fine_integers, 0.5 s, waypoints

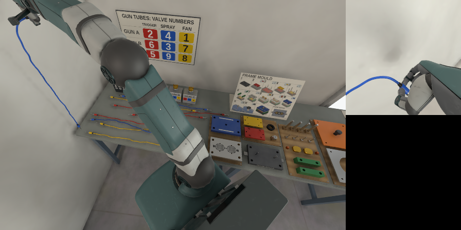R 822 190 701, 56 13 -82, 80 18 57, 3, tips 18 34 106, 19 57 107, 7 45 63. Base. Head -37 55. Camera -2 130 953, 46 -34 -82, -60 -80 0
82232,18996,70088,16796,20987,6654,252,1780,3373,10646,1878,5716,10734,656,4536,6254,0,0,0,-6379,9606

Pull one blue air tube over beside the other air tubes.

75591,11705,60650,17578,20638,5753,0,1935,4172,10295,2043,4968,10262,659,4539,6245,-5,0,-2,-6375,9603
